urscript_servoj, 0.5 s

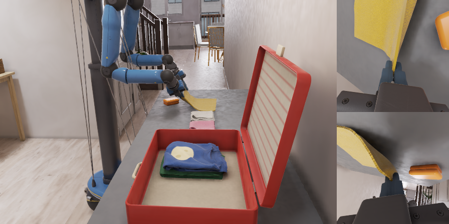R joints 4 -18 107 47 -78 72, 380 -79 86, 26 70 -67, -93 1 -36, 3. L joints -23 -22 116 -12 -66 -65, 389 133 70, 50 0 -87, -87 0 -50, 7. Torso joints 766. Base. Camera 529 -1787 574, -13 94 -32, 99 12 -4
servoj([0.0774, -0.3093, 1.8749, 0.8209, -1.3570, 1.2525]) # right
rq_move(248) # right
servoj([-0.3929, -0.3922, 2.0223, -0.2086, -1.1481, -1.1370]) # left
rq_move(237) # left
set_torso([0.766])
set_base([0.000, 0.000, 0.0000])

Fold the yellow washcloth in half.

servoj([0.0813, -0.1446, 1.8578, 0.8009, -1.5160, 1.4168]) # right
rq_move(254) # right
servoj([-0.2978, -0.1451, 1.9888, -0.0923, -1.5405, -1.2758]) # left
rq_move(255) # left
set_base([0.000, 0.000, 0.0003])
